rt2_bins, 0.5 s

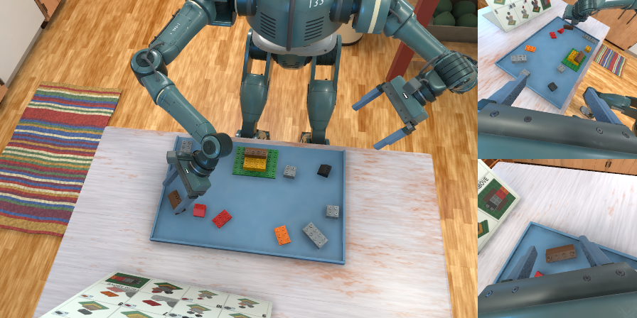R 613 -256 823, 42 -58 -69, -81 -59 0, 80. L 420 222 978, 33 -69 -64, -90 -44 1, 110. Base. Camera 974 49 1735, -48 -14 -87, -18 98 -6

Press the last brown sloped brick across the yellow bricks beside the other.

0 128 129 118 128 128 128 70 128 128 128 128 128 128 0 128 128 128
